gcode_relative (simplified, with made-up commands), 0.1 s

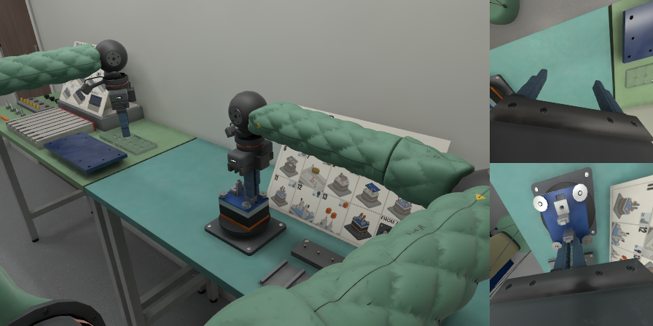R 727 7 982, 0 0 -100, 97 -26 0, 7. L 784 459 1064, 0 0 -100, 71 71 0, 88. Camera 6 -389 1487, 77 44 -46, 47 -88 -5

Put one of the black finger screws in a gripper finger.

T1 G91 G1 X0.0 Y0.0 Z0.0 A0.0 B0.0 C0.0 S0.0
